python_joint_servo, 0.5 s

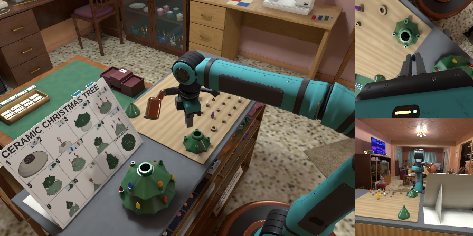R joints 8 -17 111 -1 86 -46, 480 -63 155, -1 -1 -100, -62 79 -1, 11. Camera 227 590 812, 31 -67 -67, -91 -41 -1
arm.servo_j([0.143, -0.291, 1.931, -0.012, 1.504, -0.808])
arm.gripper.move(0.011)

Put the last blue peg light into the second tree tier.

arm.servo_j([-0.153, -0.260, 1.873, 0.001, 1.525, -0.607])
arm.gripper.move(0.008)
